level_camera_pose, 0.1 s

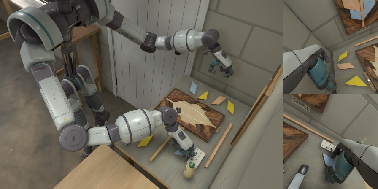R 246 1030 555, 3 100 -4, 67 -5 -74, 19, tips 24 31 133, 25 85 135, 9 54 93. L 512 863 999, 0 100 1, -91 0 41, 28, tips 24 -25 133, 25 -92 135, 8 -55 93. Base. Camera 1897, 2 73 69, 100 -3 0
R561758389503600496567495426019t500500500i500500500m500500500 L628716500500600501409500541028t500500500i500500500m500500500 B500500500

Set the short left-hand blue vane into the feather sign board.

R561758389503600496567495426018t500499499i500497499m500500499 Li500501500m501500500
